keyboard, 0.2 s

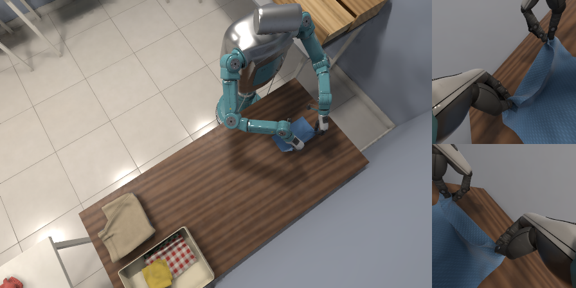R 486 1372 396, 15 99 -2, 78 -13 -61, 0, tips 16 36 125, 21 48 125, 6 47 125. L 640 1398 508, -3 99 -15, -27 13 95, 0, tips 16 -39 123, 21 -54 125, 5 -53 124. Base. Camera 1487, 0 96 29, 100 0 0

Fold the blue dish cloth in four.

R> a5 f4 w8 i1 j1 L> a4 f2 w6 i1
